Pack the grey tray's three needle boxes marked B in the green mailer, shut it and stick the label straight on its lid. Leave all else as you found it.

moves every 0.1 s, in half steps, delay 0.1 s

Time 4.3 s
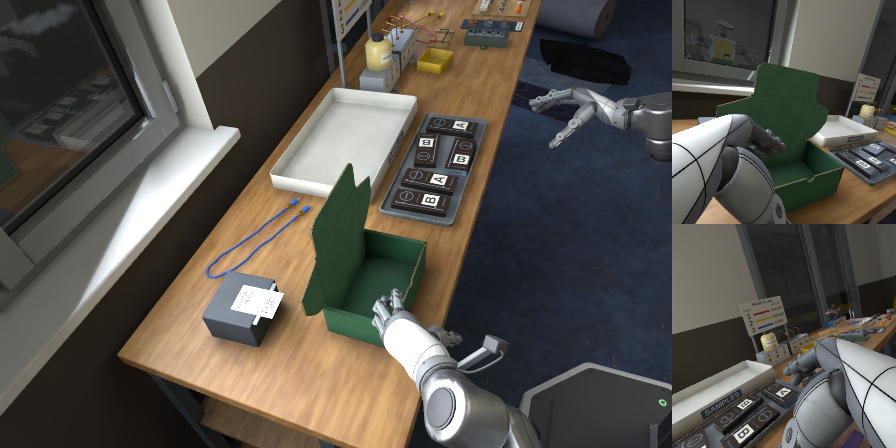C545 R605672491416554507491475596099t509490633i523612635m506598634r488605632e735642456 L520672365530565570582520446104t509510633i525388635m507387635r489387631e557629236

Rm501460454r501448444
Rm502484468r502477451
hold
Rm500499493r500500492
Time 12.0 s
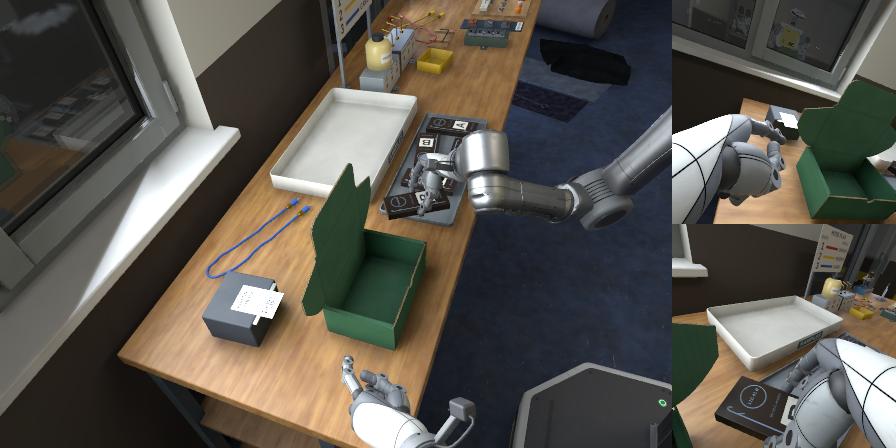C545 R525680445461592493481499598035t513515634i516583636m507548568r489546560e620686438 L504670338521557579597500474000t527414602i531381631m505457571r489459564e569617225

R453480419497438501500t500518497e473482533
R448488420497438501500t500518498e466468568
R447494422499438502500t500518498e459460576
R447496422499438502500t500518498e458462554
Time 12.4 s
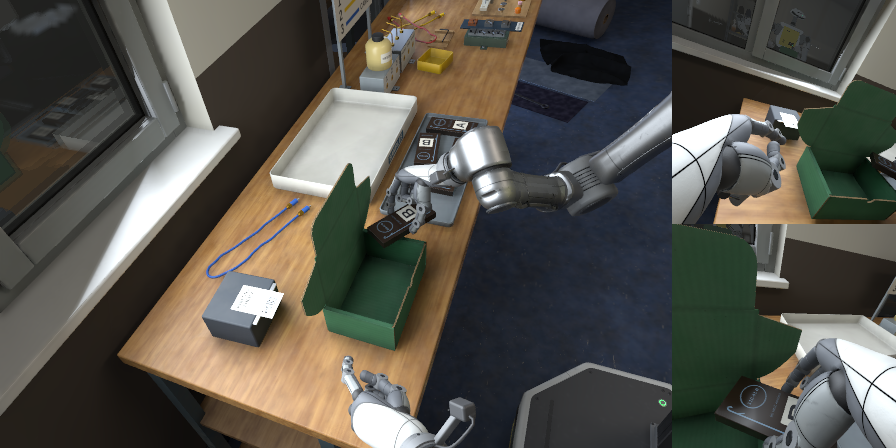C545 R515677427468592477441500581035t513515634i516583636m507548567r489546560e614682446 L504670338521557579597500474000t527414602i531381631m505457571r489459564e569617225

R445496421497438501500t500518497e456466527
R443494420497440501500t500518497e451464515
R447494424497444501500t500518497
R466496452497462501500t500518498
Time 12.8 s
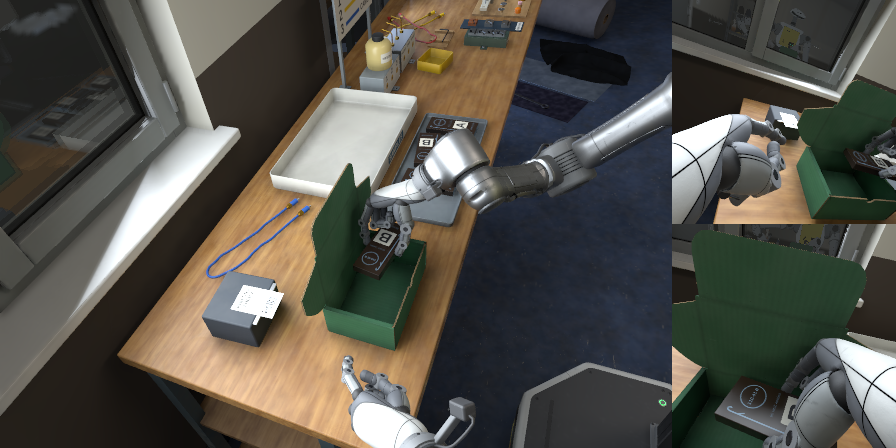C545 R504677410481592466413500549035t513515634i516583636m507548567r489546560e605675453 L504670338521557579597500474000t527414602i531381631m505457571r489459564e570617225

R487496483t500518498
Rt500518498
Rt500518497
Rt500518497
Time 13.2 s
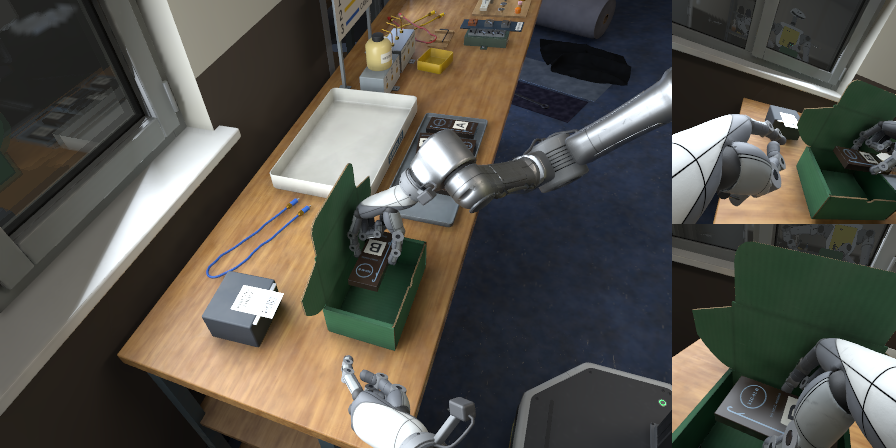C545 R501676405485592463408500539035t513515634i516583636m507548567r489546560e600672454 L504670338521557579597500474000t527414602i531381631m505457571r489459564e570617225

Rt500518497
R498516499t500518498
R494548499t500518498
R492572498t499518498
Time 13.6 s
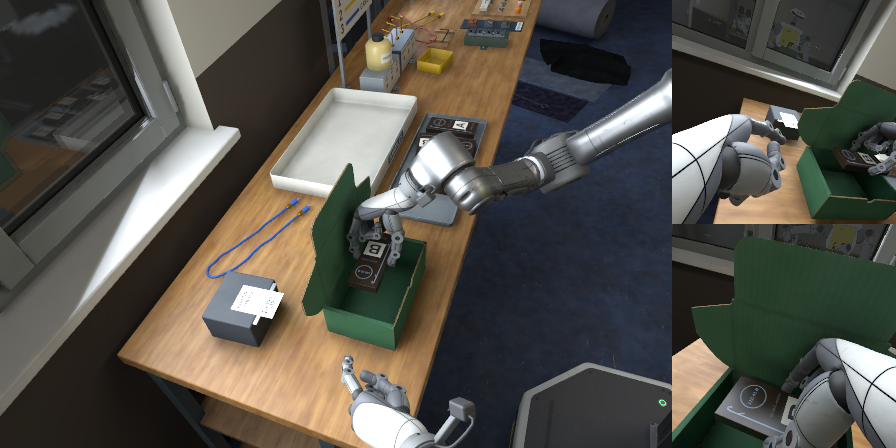C545 R500679405485592463408500539035t513515634i516583636m507548567r489546560e601672454 L504670338521557579597500474000t527414602i531381631m505457571r489459564e570617225

R496578500t499518497
R500574500t499518497
R503570502t499518497e524516495
R503558502t499518498
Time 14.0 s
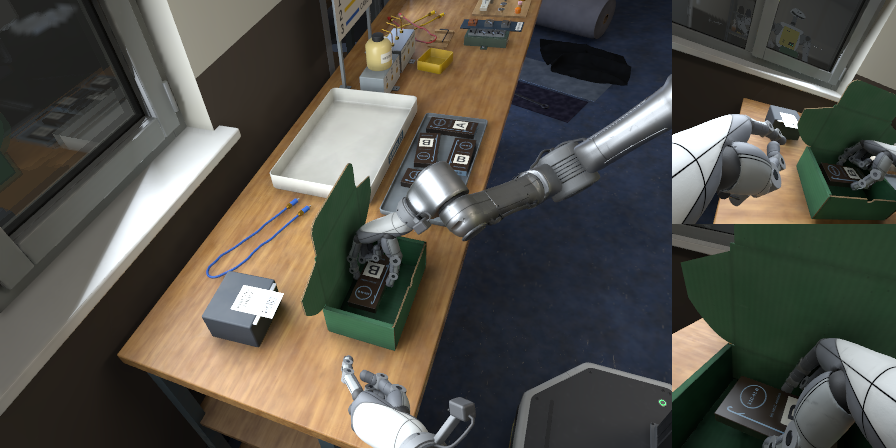C545 R499695405485592463408501539035t513515634i516583636m507548567r489546560e606676451 L504670338521557579597500474000t527414602i531381631m505457571r489459564e570617225

R503544502t499518498
R502524501t500509499i501491499
R503508502t500500499i500501500
Rt500499500
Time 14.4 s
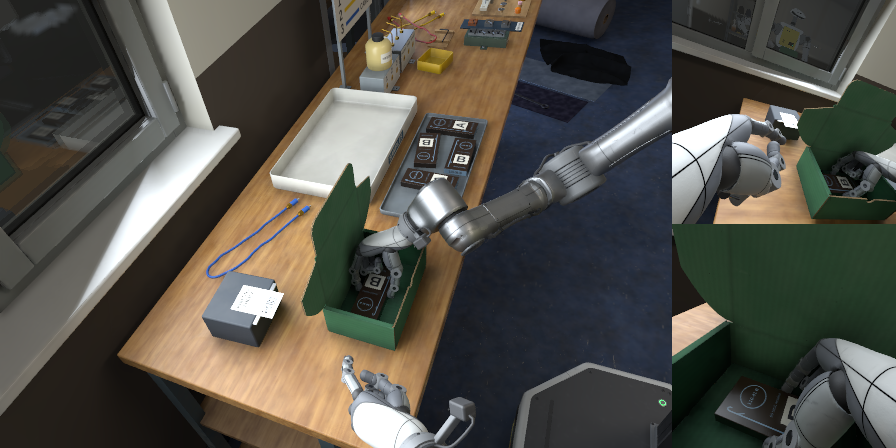C545 R499703405485592463408500539036t513514634i516583636m507548567r489546560e609678450 L504670338521557579597500474000t527414602i531381631m505457571r489459564e570617225

hold
R502498501t500500501i500501500
Rt500499500
Rt499496500i500504500
hold
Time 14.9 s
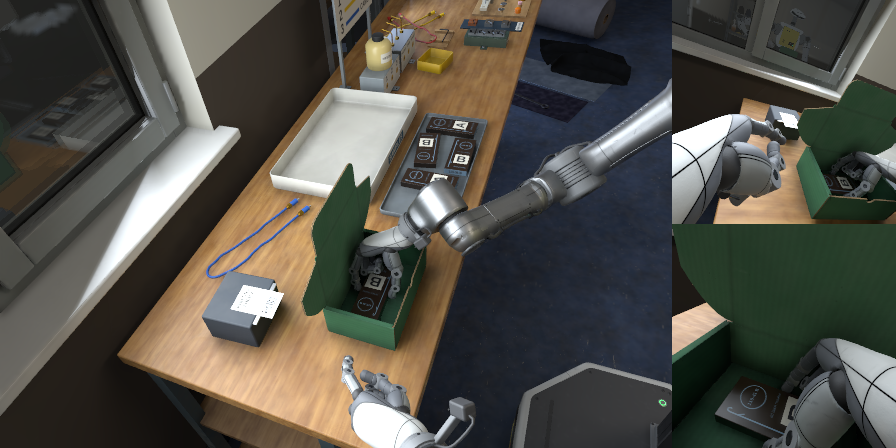C545 R499703405485592463408500539039t512512634i516586636m507548567r489546560e609678450 L504670338521557579597500474000t527414602i531381631m505457571r489459564e570617225

Rt500499500i500504500m500499504r500499503
Rt500502500i500502500m500499506r500499506
Rm500500507r500499506
Rm500500506r500499505
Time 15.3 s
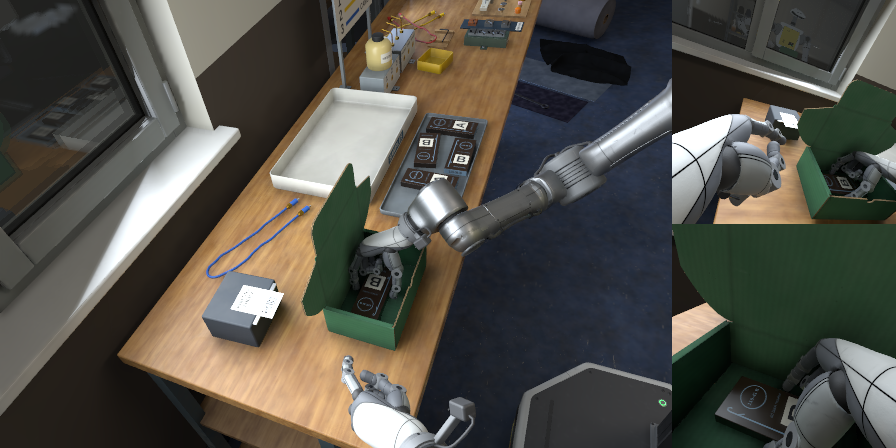C545 R499703405485592463408500539043t512510634i516590636m507547571r489545563e609678450 L504670338521557579597500474000t527414602i531381631m505457571r489459564e570617225

Rm500500504r500498504
hold
Rm500500501
R503496502
